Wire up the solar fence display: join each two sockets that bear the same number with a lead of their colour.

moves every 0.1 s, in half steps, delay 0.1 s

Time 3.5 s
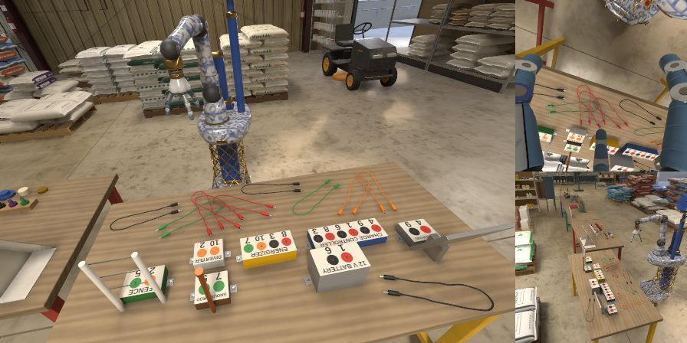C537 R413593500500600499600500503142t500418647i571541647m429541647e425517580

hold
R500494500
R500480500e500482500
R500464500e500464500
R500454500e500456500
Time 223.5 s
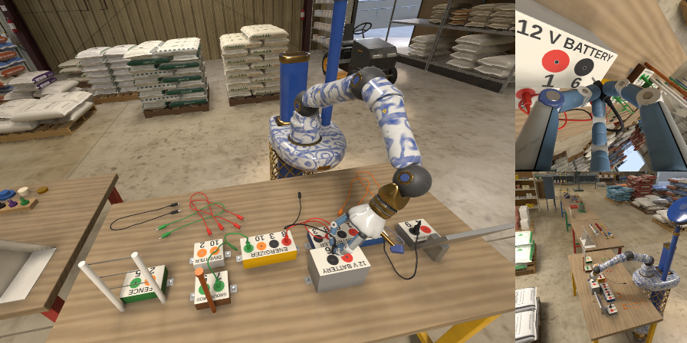C537 R548634346443582490420442485008t500490643i512504645m488504645e579551426

hold
hold
Rm511499496
hold
R500504500t500501500
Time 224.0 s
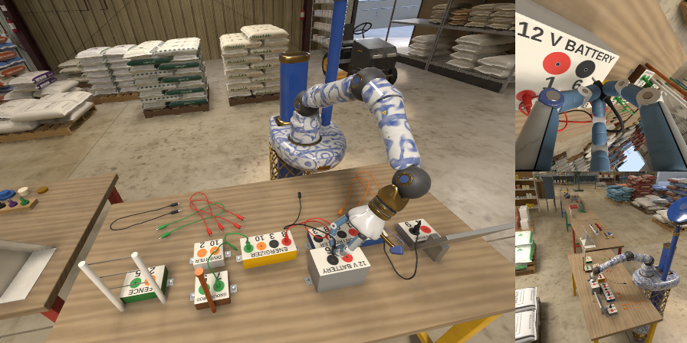C537 R548635345443582490420442486008t500490643i512504645m488504645e579551426

R502512500502498500500m511499495
R504516497504498499500
R502516498504500499500
R502512500i489498495
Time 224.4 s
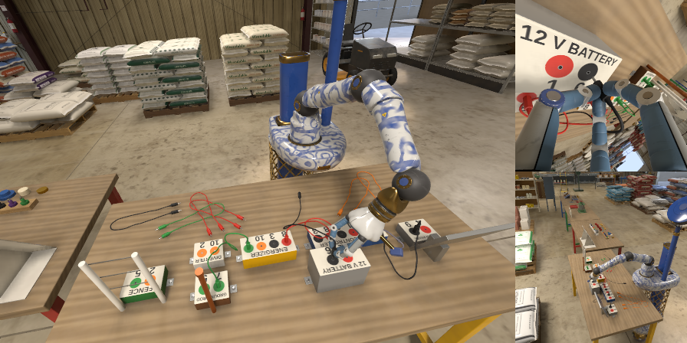C537 R549637345443582490420443484008t500491644i512504645m488504645e579553425

R502510500
R500510500
R500510500
R500506500
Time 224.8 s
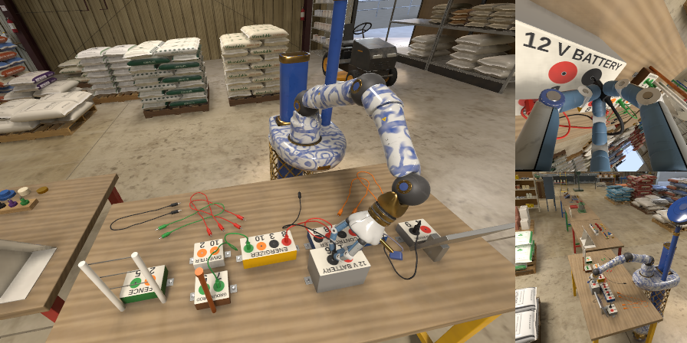C537 R549640345444582491420443484008t500491644i512504645m488504645e579555424

R500502500
hold
Ri489499495
hold
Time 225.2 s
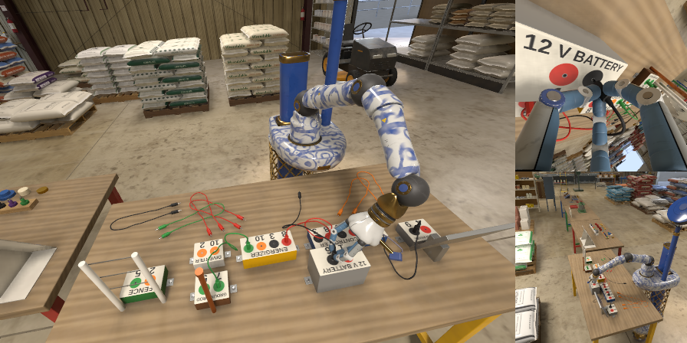C537 R549640345444582491420443484007t500491644i512504645m488504645e580555424

R500504500
R498508500
hold
hold
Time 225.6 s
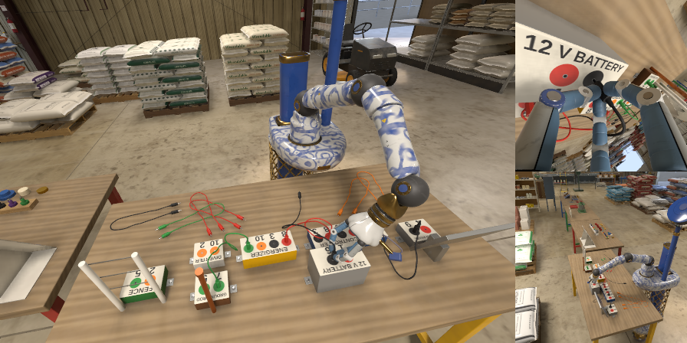C537 R549641345444582491420443484007t500491643i512505645m488505645e580555424

Rm512498495
R500502500
Ri492498496m509499496
R500500500i497499499m503500499
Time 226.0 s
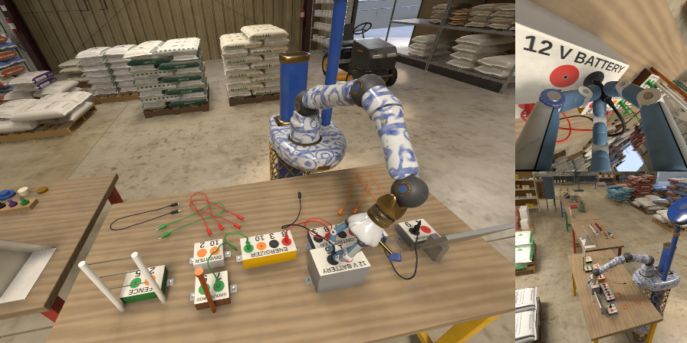C537 R549641345444582491420443484008t500491643i512505645m488505645e580555424

R498498500t500499500i501500500m499500500
Rt500498500i501501500m499501500
R498498500502500498500t500498500i501501500m499501500
R498494498504500485500t500497500i502502500m498502500
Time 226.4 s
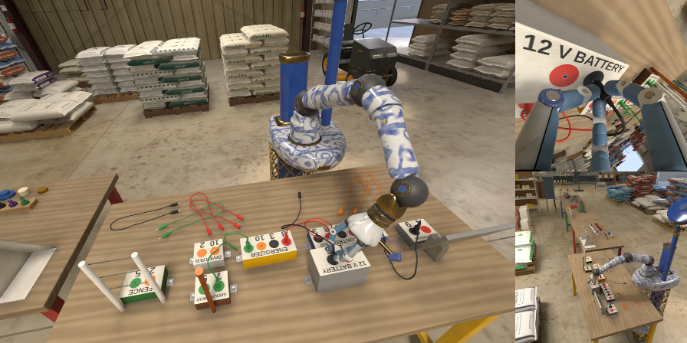C537 R549641345444582491419443484011t500490643i514505645m486505646e580555424

R496490499503500471500t500496500i503502500m497502500
R494486499503500461500i502501500
R494484499505500457500t500497501i501501500m498502500
R493484497506500452500t500496502i501502501m499502501
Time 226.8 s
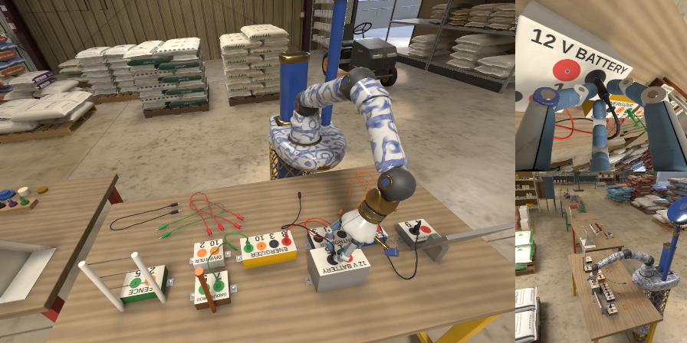C537 R548639345463593494409462482017t500486643i516507645m483507646e571550424

R493484497506502452500t500495502i501503501m499503501
R491486497507502456500t500496502
R493488497506500462500t500497501
R496492499502500477500t500498501i501501500
